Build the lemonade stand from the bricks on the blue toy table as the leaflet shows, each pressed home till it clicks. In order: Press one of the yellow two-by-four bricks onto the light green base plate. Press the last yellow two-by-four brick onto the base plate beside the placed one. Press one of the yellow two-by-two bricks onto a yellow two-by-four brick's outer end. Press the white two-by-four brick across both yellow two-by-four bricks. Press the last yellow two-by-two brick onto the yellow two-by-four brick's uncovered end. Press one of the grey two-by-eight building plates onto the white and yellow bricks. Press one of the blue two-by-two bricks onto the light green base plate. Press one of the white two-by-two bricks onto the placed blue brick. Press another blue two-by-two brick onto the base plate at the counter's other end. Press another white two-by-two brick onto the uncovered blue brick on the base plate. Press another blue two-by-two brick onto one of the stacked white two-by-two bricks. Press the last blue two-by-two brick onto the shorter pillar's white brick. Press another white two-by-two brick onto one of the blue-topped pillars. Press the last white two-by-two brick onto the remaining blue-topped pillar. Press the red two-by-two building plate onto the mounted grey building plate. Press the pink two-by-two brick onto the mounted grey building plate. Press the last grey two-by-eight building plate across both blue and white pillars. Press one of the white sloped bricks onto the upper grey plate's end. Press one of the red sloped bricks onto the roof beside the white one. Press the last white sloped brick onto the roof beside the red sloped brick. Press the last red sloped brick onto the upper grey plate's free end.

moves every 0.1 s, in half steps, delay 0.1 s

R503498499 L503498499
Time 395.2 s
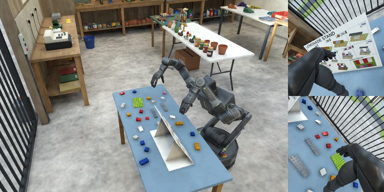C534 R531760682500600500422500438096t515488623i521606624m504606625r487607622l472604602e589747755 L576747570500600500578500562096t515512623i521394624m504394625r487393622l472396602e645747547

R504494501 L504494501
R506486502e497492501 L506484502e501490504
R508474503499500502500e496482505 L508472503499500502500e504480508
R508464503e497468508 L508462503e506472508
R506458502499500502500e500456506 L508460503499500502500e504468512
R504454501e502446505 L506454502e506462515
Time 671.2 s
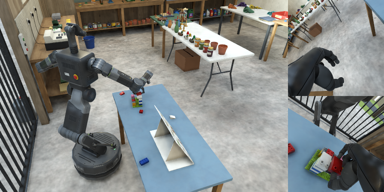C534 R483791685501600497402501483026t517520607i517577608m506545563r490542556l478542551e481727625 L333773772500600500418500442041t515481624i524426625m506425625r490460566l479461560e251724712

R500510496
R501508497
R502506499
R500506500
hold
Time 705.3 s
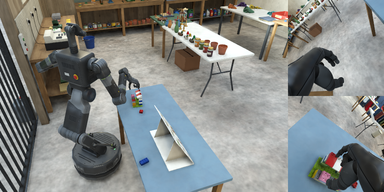C534 R472779698495600499598505517047t515504623i516589624m506543574r490540566l479539560e444758620 L333773772500600500418500442041t515481624i524426625m506425625r490460566l479461560e251724712

R548468419501500497500e525476423
R557478398500500496500
R560478395
R556480397500500496500
R554482405
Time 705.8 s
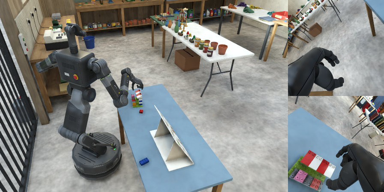C534 R483771679497600500598503517047t515504623i515589624m506543574r490540566l479539560e449752602 L333773772500600500418500442041t515481624i524426625m506425625r490460566l479461560e251724712

R544486424501500497500
R535488443501500497500
R518494471
R508498491
hold
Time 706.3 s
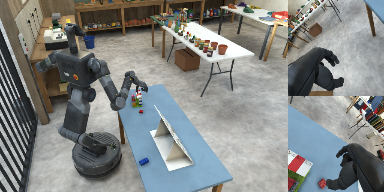C534 R492768661499600501598500518047t515504623i515589624m506543574r490540566l479539560e447745585 L333773772500600500418500442041t515481624i524426625m506425625r490460566l479461560e251724712

R501500502
hold
hold
hold
R499502503
hold
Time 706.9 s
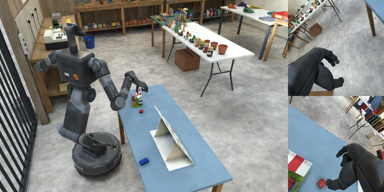C534 R492768661500600500598500518047t515504623i515589624m506543574r490540566l479539560e447745585 L333773772500600500418500442041t515481624i524426625m506425625r490460566l479461560e251724712

hold
hold
hold
hold
hold
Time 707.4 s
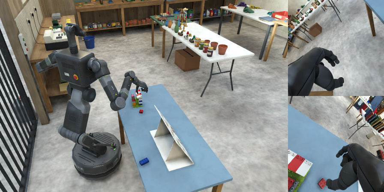C534 R492768661500600500598500518047t515504623i515589624m506543574r490540566l479539560e447745585 L333773772500600500418500442041t515481624i524426625m506425625r490460566l479461560e251724712

hold
hold
hold
hold
hold
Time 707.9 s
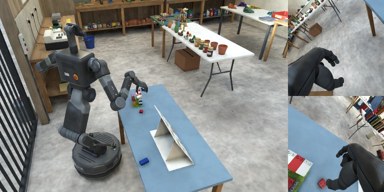C534 R492768661500600500598500518047t515504623i515589624m506543574r490540566l479539560e447745585 L333773772500600500418500442041t515481624i524426625m506425625r490460566l479461560e251724712

done
